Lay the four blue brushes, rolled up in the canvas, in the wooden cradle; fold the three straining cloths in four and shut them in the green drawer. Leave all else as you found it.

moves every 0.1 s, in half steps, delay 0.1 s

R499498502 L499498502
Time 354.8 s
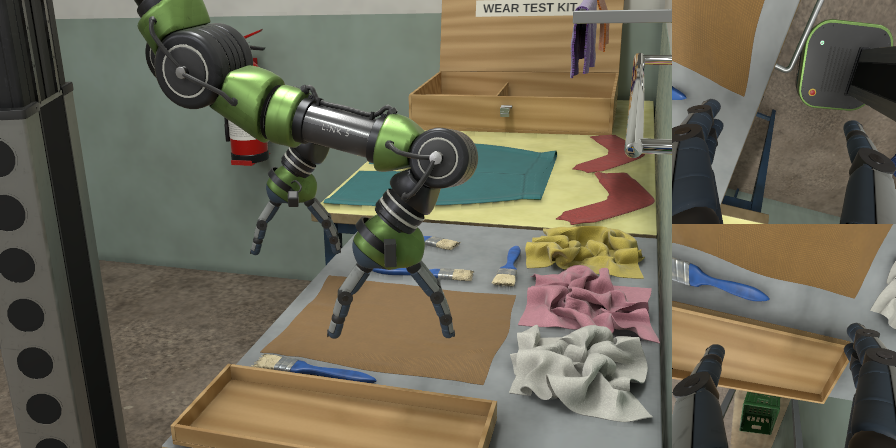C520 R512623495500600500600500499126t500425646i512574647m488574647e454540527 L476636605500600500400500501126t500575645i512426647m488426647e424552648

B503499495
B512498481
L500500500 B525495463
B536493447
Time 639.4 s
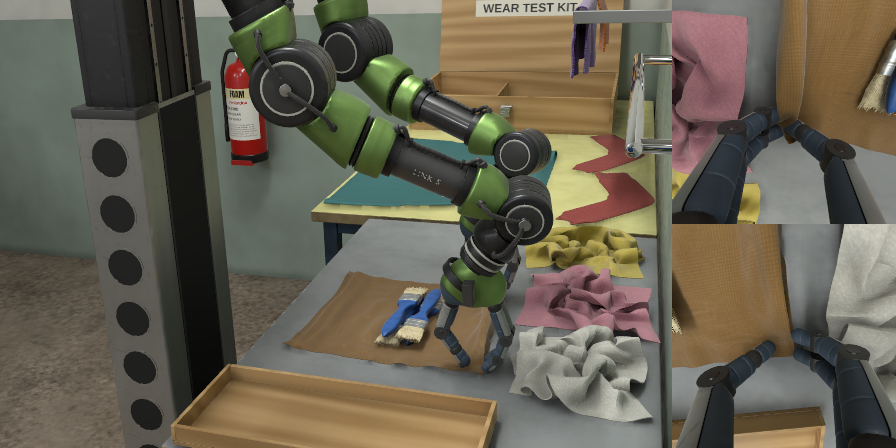C520 R543646512504600498595495468017t500483645i512517646m488517646e484545518 L561644570513599495407514533000t500506646i512496647m488494647e507549611

R498504501
hold
hold
Rt500502501i500496500m500496500
Rt500504501
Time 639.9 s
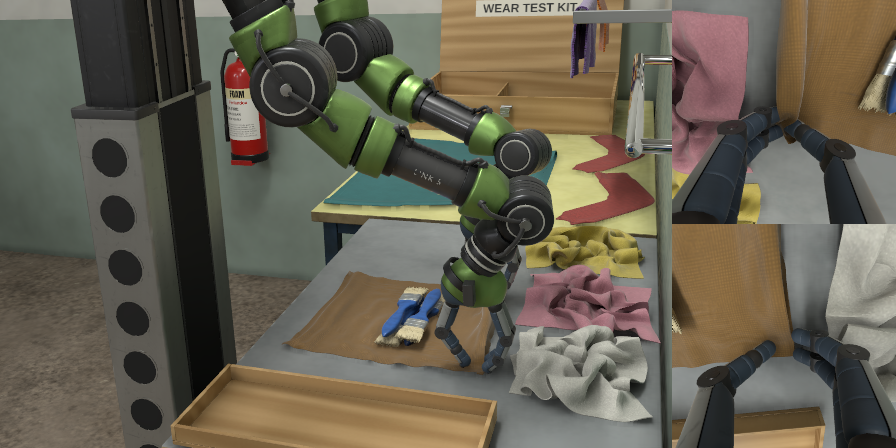C520 R544646512504600498595496468017t500483645i512517646m488517646e484545518 L561644570513599495407514533000t500506646i512496647m488494647e507549611

R496502501i500495500m500495500
Rt500504500i500495500m500495500
R494504502t500504500i500495500m500495500
Rt500504500i500495500m500495500
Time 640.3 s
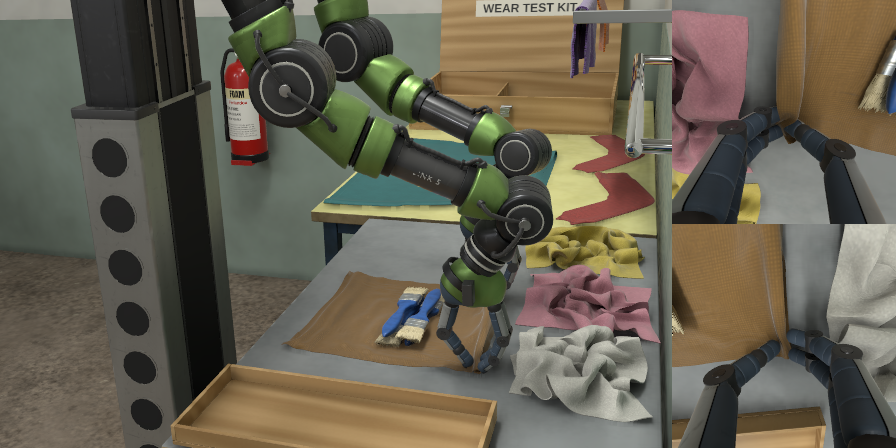C520 R543646512504600498595496468006t500488645i512511647m488511647e484546518 L561644570513599495407514533000t500506646i512496647m488494647e507549611

R494502502t500504501i500495500m500495500
Rt500503501i500495500m500495500
Rt500504501i500495500m500494500
R496504499t500505500i500494500m500494500
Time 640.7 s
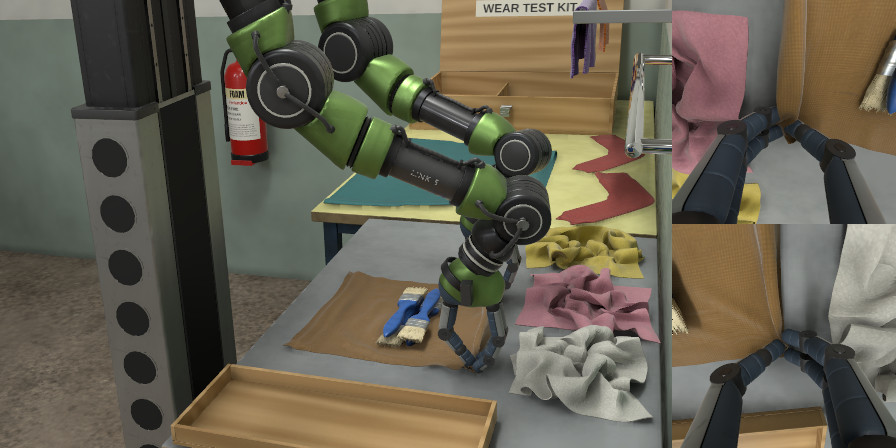C520 R543646512504600498595495468000t500493645i512506647m488506647e483546518 L561644570513599495407514533000t500506646i512496647m488494647e507549611

Rt500504498i500496498m500496498
Rt500513493i500488494m500488494
Rt500521488i500482490m500482490
Rt500523487i500480490m500480490
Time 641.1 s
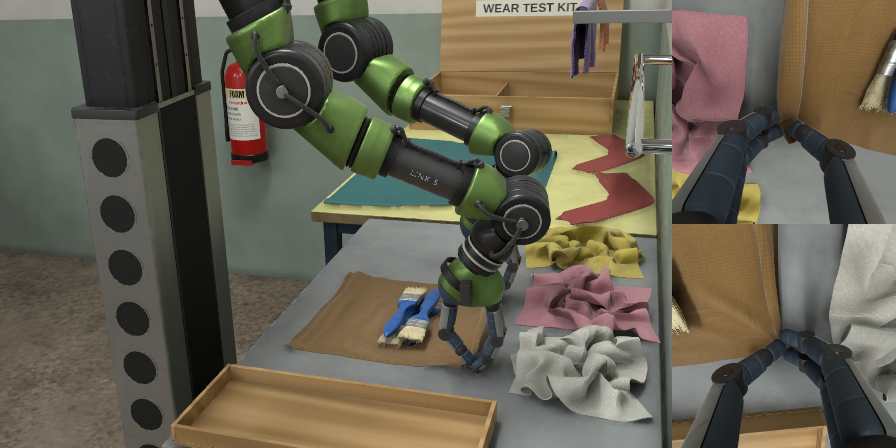C520 R543646512504600498595495468000t500494645i512505647m488505647e483546518 L561644570513599495407514533000t500506646i512496647m488494647e507549611

R496502501
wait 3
R494496502499500498500 L496494501
R490488501499502496500 L492488503
R484478503497502492500 L489480504499500498500
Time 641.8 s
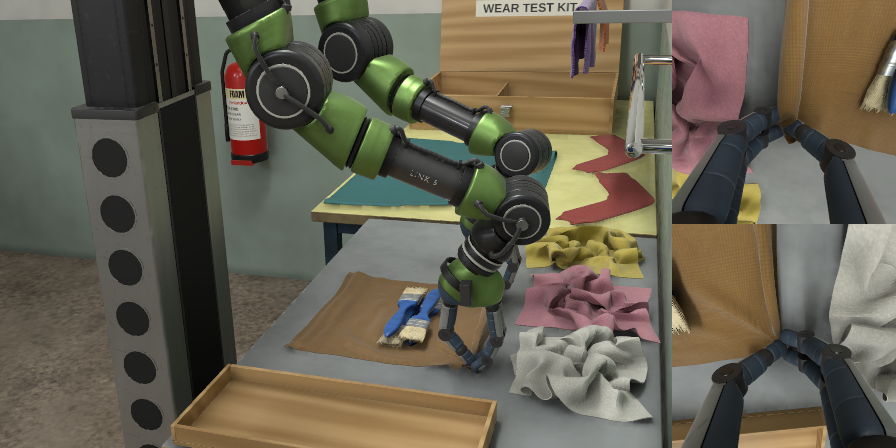C520 R543646512505600498595495468000t500494645i512504647m488505647e483546518 L561644570513599495407514533000t500506646i512496647m488494647e506549611

R480468505497502491500 L485474505
R479462505497500491500 L483470506
R479462507497500491500 L481468507499500498500
R479462507497500491500 L481470507
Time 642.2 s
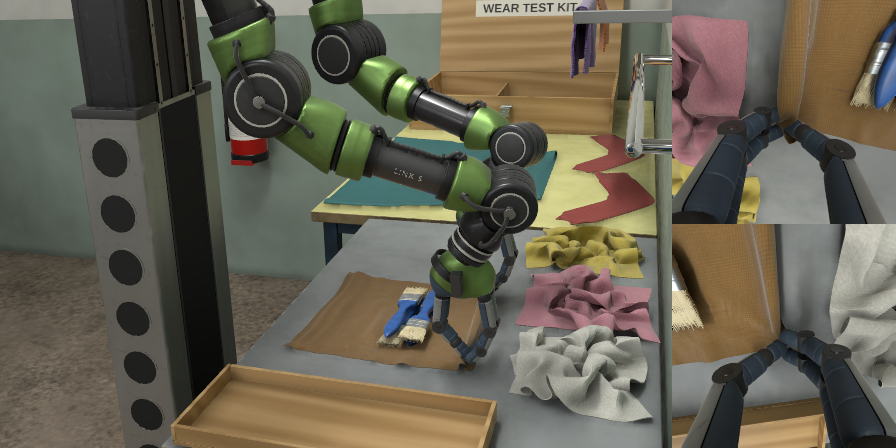C520 R541642513509600497594491467000t500494645i512504647m488504647e474549519 L560641571514599495407514533000t500506646i512496647m488494647e503550614

R477464508496500489500 L479472507499500498500
R474466509497500491500 L477474508499500496500
R470470511497500492500 L474476509
R466474512498500494500 L470478511499500496500
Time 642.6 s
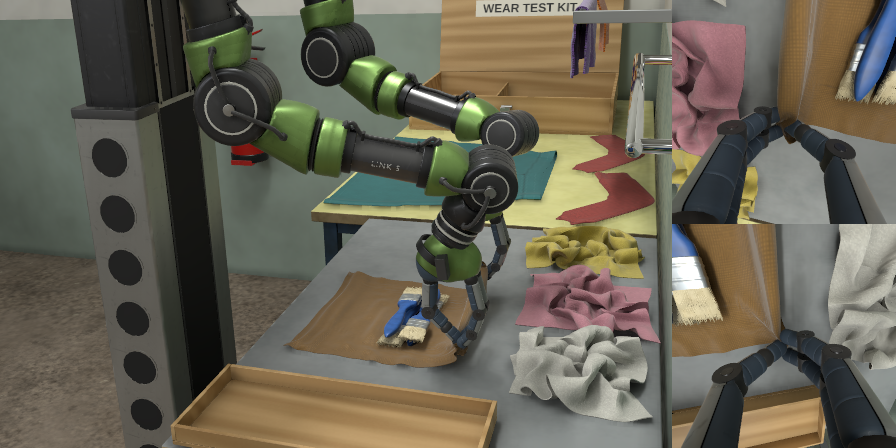C520 R537636514514599495593485467000t500494645i512504647m488504647e464552521 L557636572515599495407515533000t500506646i512496647m488494647e498551617

R464476512498500494500 L468480511
R464478512 L466482512499500496500
R464478512499500496500 L468484511
R462482513499500496500 L466486512
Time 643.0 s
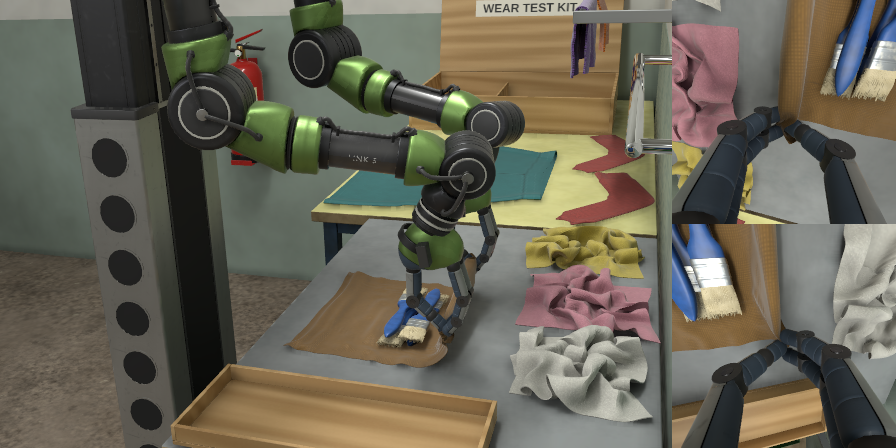C520 R532632516517598494593482468000t500494645i512504647m488504647e456553522 L552633573516598494407517533000t500506646i512496647m488494647e492552621

R460484514 L466490512499500498500
R460490514 L464494512
R460494514 L462498513
R458500514 L462500513
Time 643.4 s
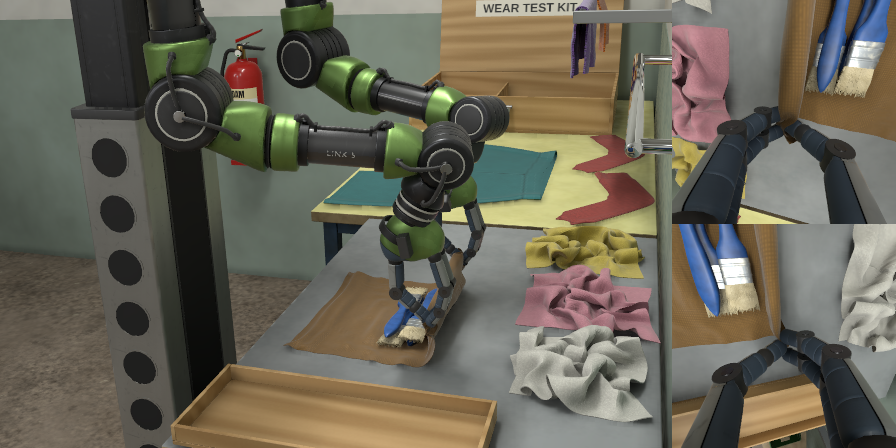C520 R527630518519598493592480468000t500494645i512504647m488504647e448553523 L547631575518598494407519533000t500506646i512496647m488494647e487553624

R460502514 L462502513501500502500
R458506514501500502500 L464506512
R460508514 L464508512501500504500
R462514513502500506500 L468512511501500504500
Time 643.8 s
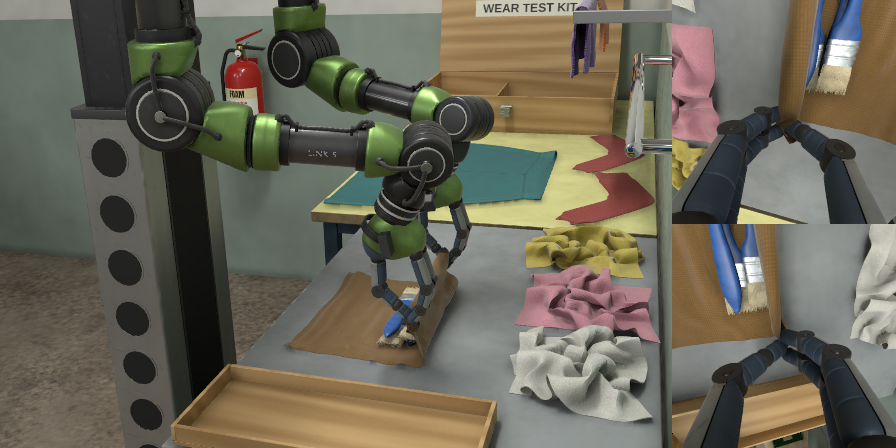C520 R520630520519598493592480468000t500494645i512504647m488504647e442553523 L541632577517598494407518533000t500506646i512496647m488494647e483553628

R464518512503500508500 L470516511502500506500
R468522511505500509500 L472520510503500508500
R470526511506500511500 L475522509503500509500
R472530510504500511500 L477522508503500509500
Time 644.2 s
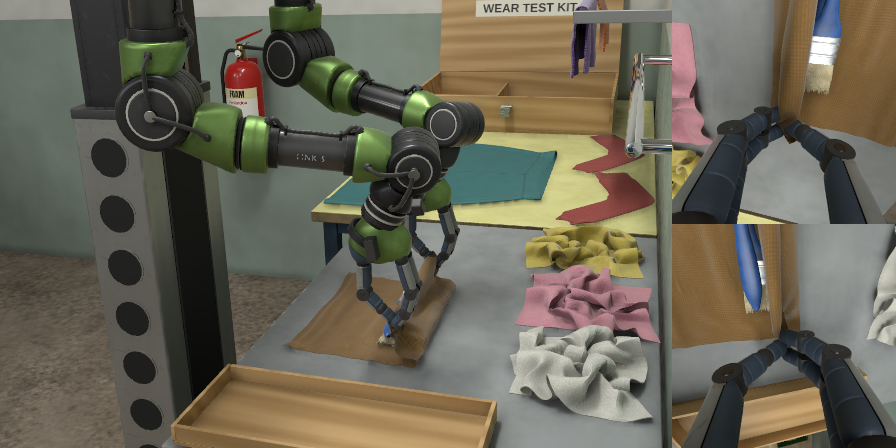C520 R515633522515599494593483467000t500494645i512504647m488504647e439553523 L536634578515599495407515533000t500506646i512496647m488494647e481553629

R476532510504500511500 L479524507503500509500
R478532510503500509500 L483524506503500508500
R483528506503500508500 L486524507503500508500
R489522504502500506500 L489520504
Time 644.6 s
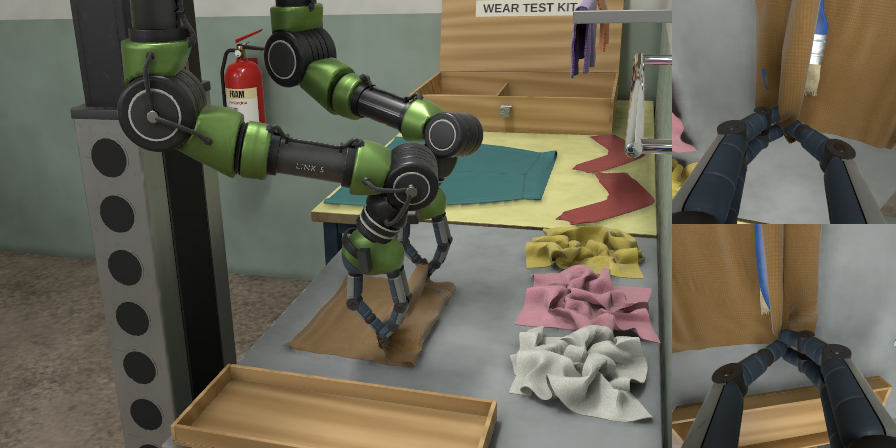C520 R511638523509600497594490467000t500494645i512504647m488504647e440553523 L533638580509600497406510533000t500506646i512496647m488494647e482553628

R492518503 L492516503501500504500
hold
hold
hold
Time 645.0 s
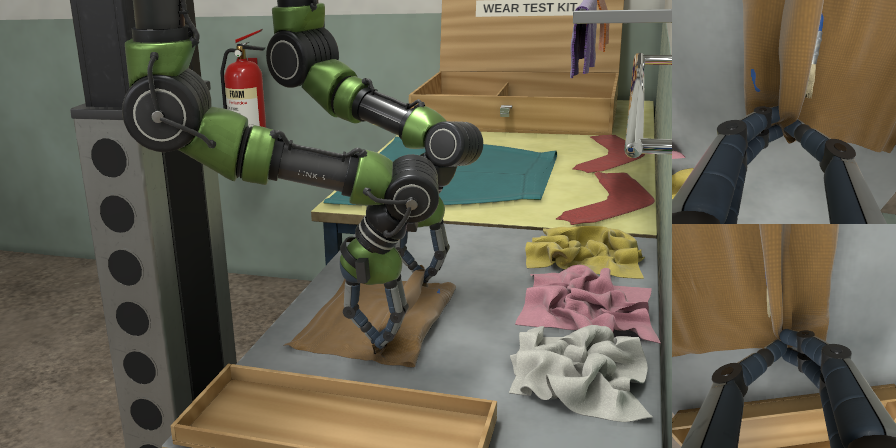C520 R509641524507600498594493467000t500494645i512504647m488504647e442553523 L532641580507600498406507533000t500506646i512496647m488494647e483553628

hold
R494500502t500519489i500484491m500484491 L494500502t500480489i500515492m500516492
R492502503t500505496i500497496m500497496 L492500503t500494495i500502496m500503496
R489502504t500489500i500511499m500511499 L489502504t500511499i500489499m500489499
R487502505t500485501i500515500m500517500 L487502505t500514500i500483500m500484500
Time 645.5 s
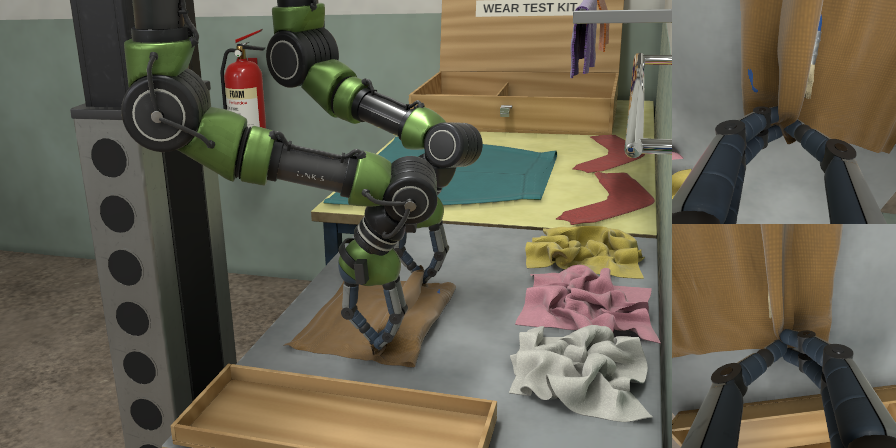C520 R509642524507600498594493467000t500494644i512506646m488506646e441553523 L531641580507600498406507533000t500506645i512495646m488493646e483553628

R487502505t500481502i500518501m500518501 L486502507t500518501i500482501m500484501
R485502505t500490501i500510501m500510501 L486502507t500510501i500489501m500491501
R483502506 L483502506i500496500m500497500
R481502507 L481504507
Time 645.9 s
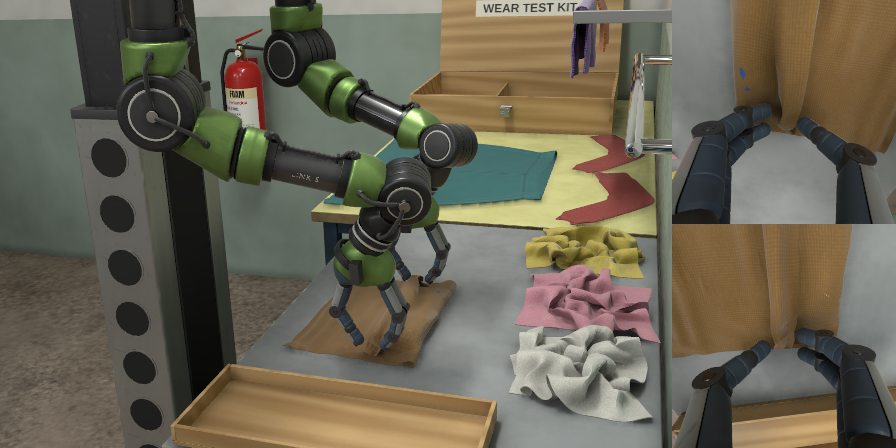C520 R507642525507600498594493467028t500477646i512522647m488522647e440553523 L529642581507600498406507533028t500523645i512478646m488478647e482553629

R479502507 L479502507
R479502507 L479502507
R477502508 L477502508
R475502509 L475502509
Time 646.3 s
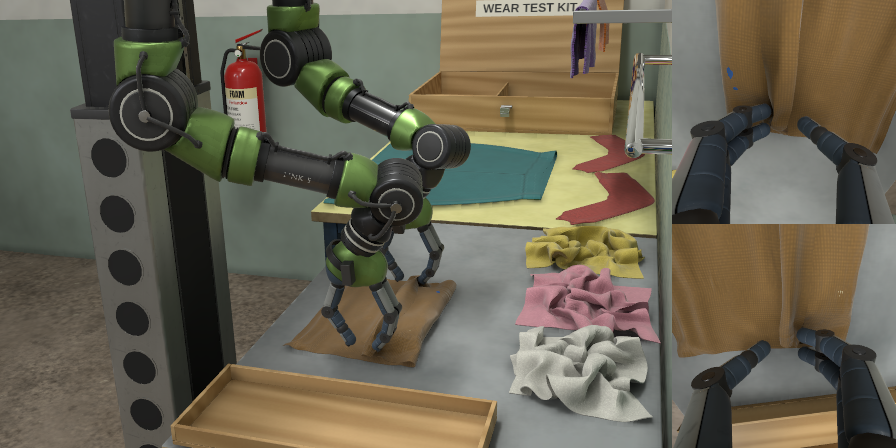C520 R504642525507600497594493467028t500477646i512522647m488522647e437553523 L526642582507600498406507533028t500523645i512478646m488478647e480553630

R474502509 L474502509
R475502509 L475502509
R475502509 L475504509
R477504508 L477504508
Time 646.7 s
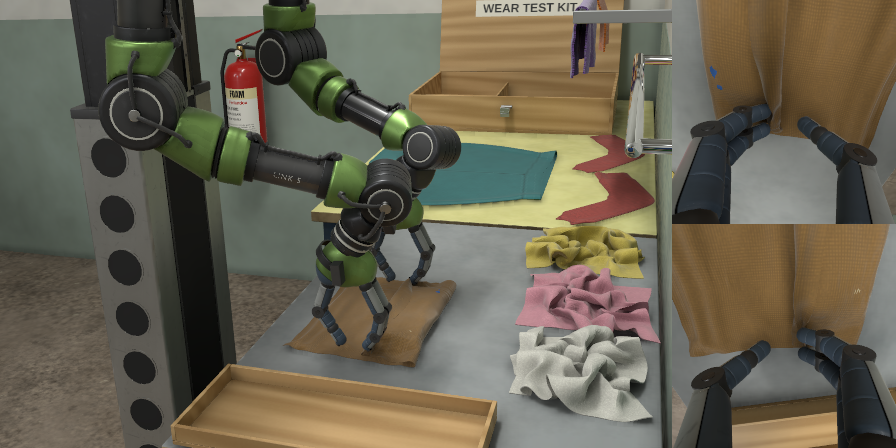C520 R500643527507600498594493467028t500477646i512522647m488522647e434552523 L523643583507600498406507533028t500523645i512478646m488478647e478553633

R483502506 L483502506
hold
hold
hold
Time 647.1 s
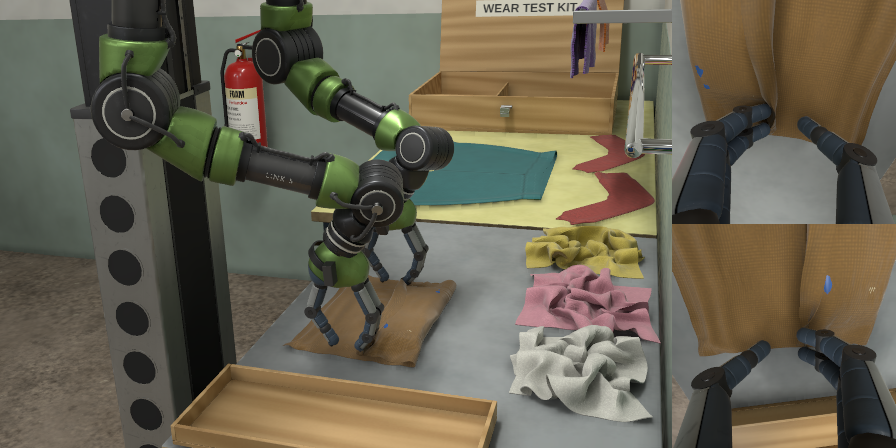C520 R498643528507600498594493467028t500477646i512522647m488522647e432552523 L520643584507600498406507533028t500523645i512478646m488478647e476553634

hold
R492500503 L493500505
R487500505501500502500 L487500506
R479502507 L478502510501498502500
R474500509501500504500 L470502512
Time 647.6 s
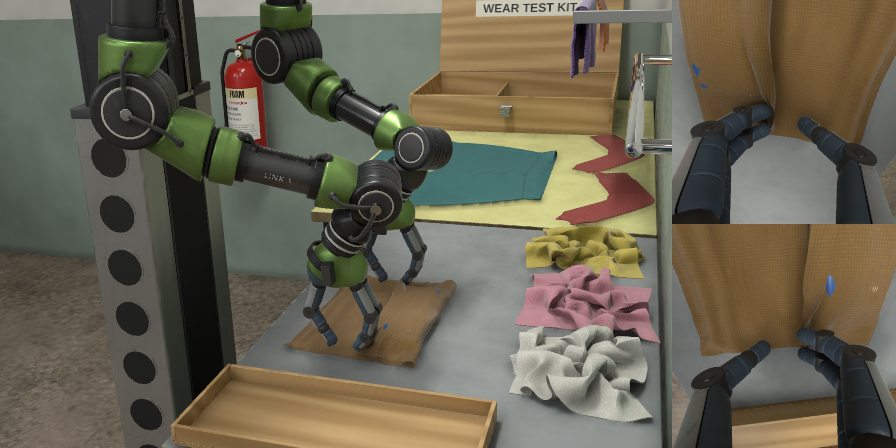C520 R497643528506600498594493467028t500477646i512522647m488522647e431552523 L519643584507600498406507533028t500523645i512478646m488478647e476552635

R469500513 L467502516501498504500
R467498514501500504500 L465500516499500504500
R467496516501500504500 L466498518
R467494516501500504500 L466494518501500504500
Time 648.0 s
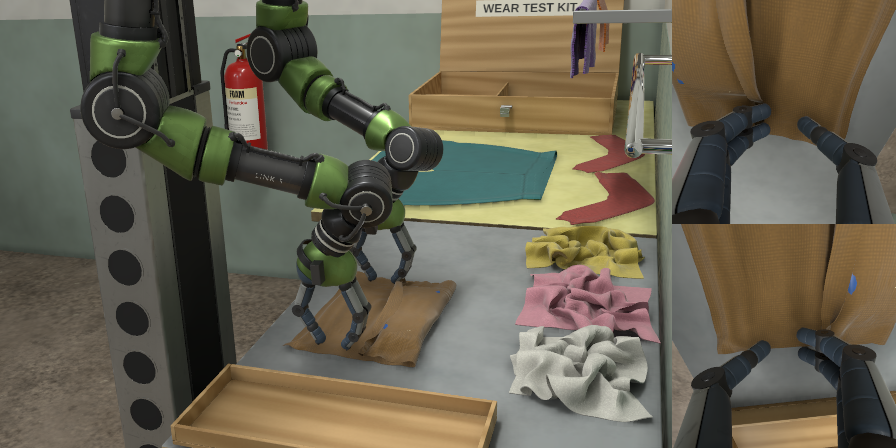C520 R492643530505600498594495467028t500477646i512522647m488522647e428551522 L514643587505600498405505532028t500523645i512478646m488478647e473552638

R467492516502500506500 L469492519502500506500
R467492516 L469492521
R468492518501500504500 L469492521501500504500
R466492518501500504500 L470492523501500504500
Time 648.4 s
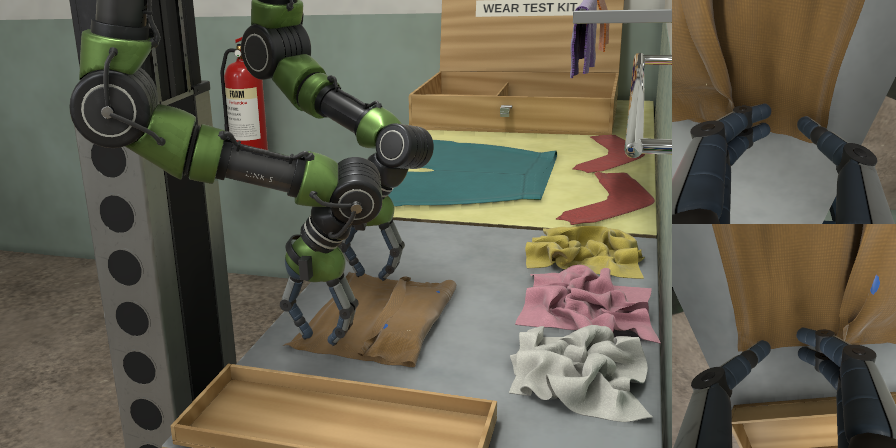C520 R487642532502600499594498467028t500477646i512522647m488522647e425550521 L509642590502600499405503532028t500523645i512478646m488478647e470551641

R469490519 L470490523
R471490519 L472490524
R472492516501500502500 L474492522501500502500
R476492515501500502500 L478492521
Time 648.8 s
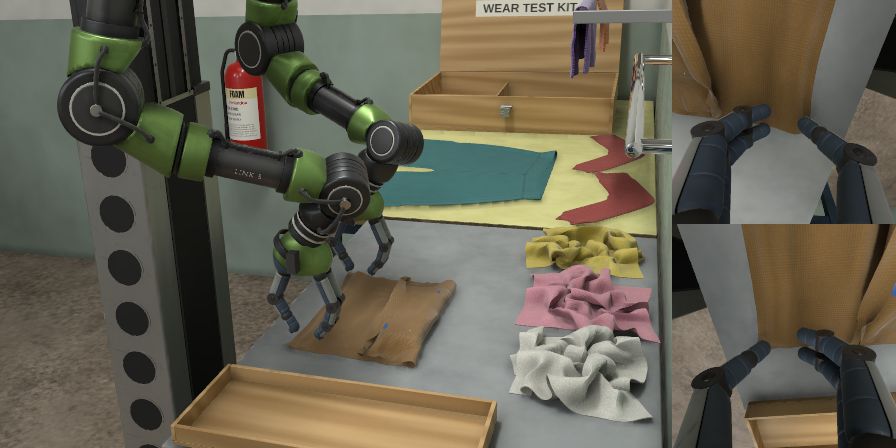C520 R482641535501600499594499467028t500477646i512522647m488522647e421549519 L505641593501600500405501532028t500523645i512478646m488478647e467550644

R481494513 L480494515501500502500
R484496510 L486496513
hold
hold
